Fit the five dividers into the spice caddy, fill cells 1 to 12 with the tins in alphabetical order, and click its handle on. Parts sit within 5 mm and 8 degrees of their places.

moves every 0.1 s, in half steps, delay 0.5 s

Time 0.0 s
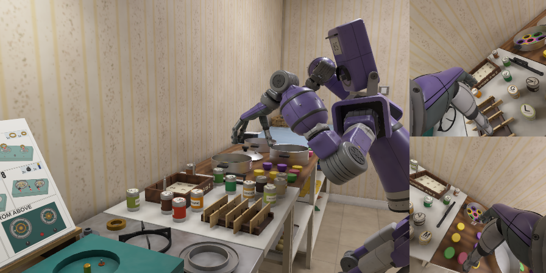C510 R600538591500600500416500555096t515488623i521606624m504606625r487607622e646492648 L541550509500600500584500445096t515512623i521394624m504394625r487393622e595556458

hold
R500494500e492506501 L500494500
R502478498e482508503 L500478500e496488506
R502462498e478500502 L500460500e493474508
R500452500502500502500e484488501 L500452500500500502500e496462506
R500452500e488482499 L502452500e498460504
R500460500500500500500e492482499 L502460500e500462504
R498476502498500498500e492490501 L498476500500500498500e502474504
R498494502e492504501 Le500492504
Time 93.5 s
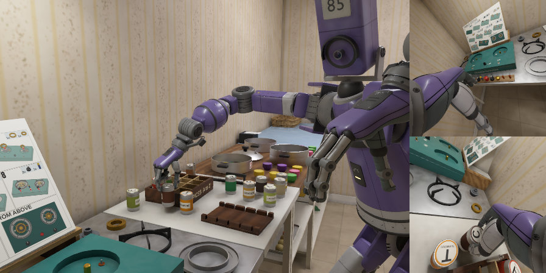C510 R469585514500600500414500449025t515519624i516573625m506544568r490540561e543517575 L551536356500600500599500515096t515512623i521394624m504394625r487393622e623545354

R498480604500510498500m500501498r500501499
R486490607500510498500e530506522
R476500602500512500500e515504511
R471508592502512500500t502518497r499501499e504504504
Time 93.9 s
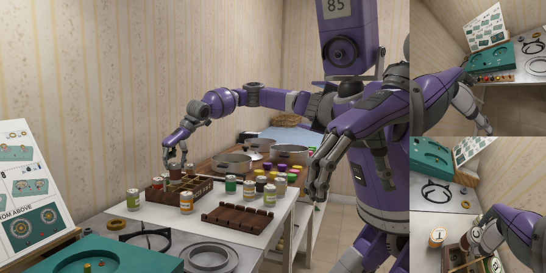C510 R474573532500600500410499457025t515519624i516573625m506544565r490541557e556515587 L551536356500600500599500515096t515512623i521394624m504394625r487393622e623545354

R472520574502510500500e494506498
R478524548
R488518525
R495506508500502500500
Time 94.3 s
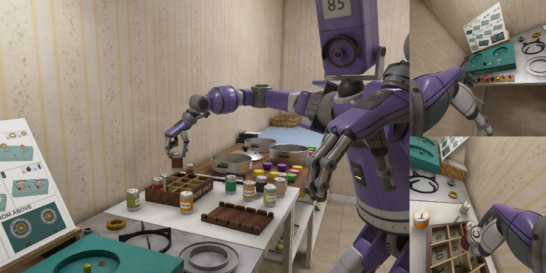C510 R471570555500600499406500465025t515519624i516573625m506545563r490542556e563516592 L551536356500600500599500515096t515512623i521394624m504394625r487393622e623545354

hold
hold
R500500498502500500500
hold
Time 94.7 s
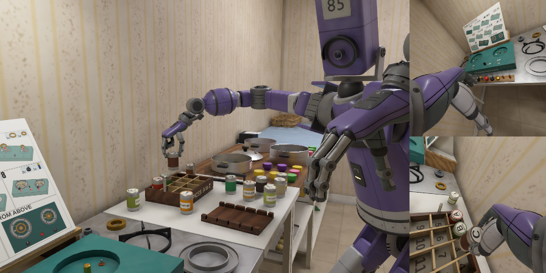C510 R467574566500600500405500469025t516519624i516573625m506545563r489543555e561518591 L551536356500600500599500515096t515512623i521394624m504394625r487393622e623545354

hold
hold
R500518502498500502500
R500536502
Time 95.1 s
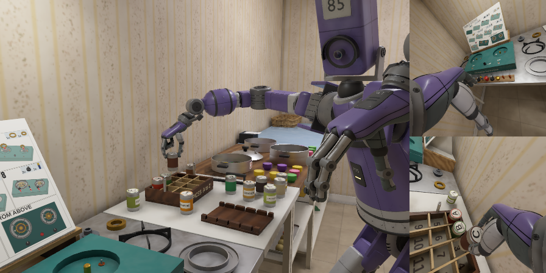C510 R467574567500600500405500470025t516519624i516573625m506545563r489543555e561518591 L551536356500600500599500515096t515512623i521394624m504394625r487393622e623545354

R500540502
R498534500
R500530498
R500528498
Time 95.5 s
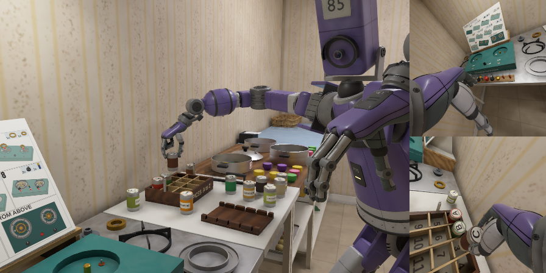C510 R467576566500600500405500469025t516519624i516573625m506545563r489543555e561518591 L551536356500600500599500515096t515512623i521394624m504394625r487393622e623545354

R500532500
R500538500
R500538500
R500534500
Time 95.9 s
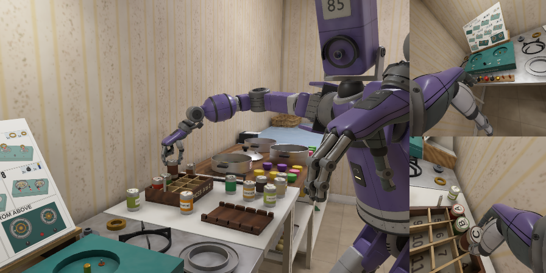C510 R467584567499600499405499470025t516519624i516573625m506545563r489543555e560520591 L551536356500600500599500515096t515512623i521394624m504394625r487393622e623545354

R500518500
hold
hold
Rt501514498i501487497
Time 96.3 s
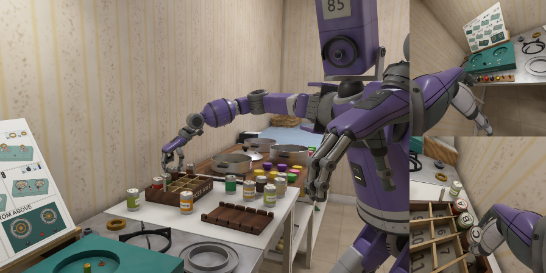C510 R467591567500600499405499470025t516519624i516573625m506545563r489543555e559523590 L551536356500600500599500515096t515512623i521394624m504394625r487393622e623545354

Rt500505499i500495499
Rt500499500i500501500
Rt500499500i500501500
Rt500498500i500502500
Rt500498500i500502500
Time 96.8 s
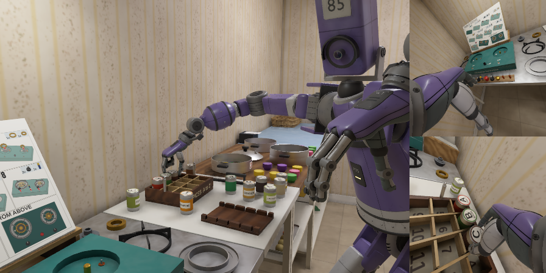C510 R467594567499600499405499470025t516518624i516573625m506545563r489543555e559524590 L551536356500600500599500515096t515512623i521394624m504394625r487393622e623545354

Rt500495500i500506500m500500502r500499502
Rt500494500i500507500m500499506r500499505
Rt500496500r501498508
Rm500500506r501498506
Rm500500506r500499505
R500498500r500500503
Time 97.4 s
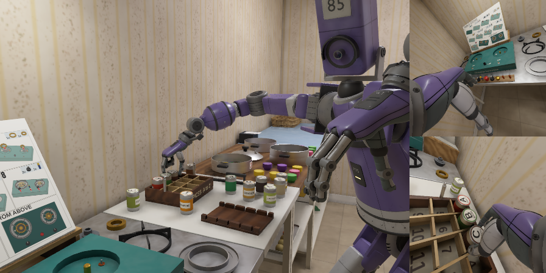C510 R467594567499600499405499470031t515515624i515577625m506545563r489543556e559524590 L551536356500600500599500515096t515512623i521394624m504394625r487393622e623545354

R500492500
R496474496500502500500e502484500
R491458485500504500500r500500501
R477460460500508500500
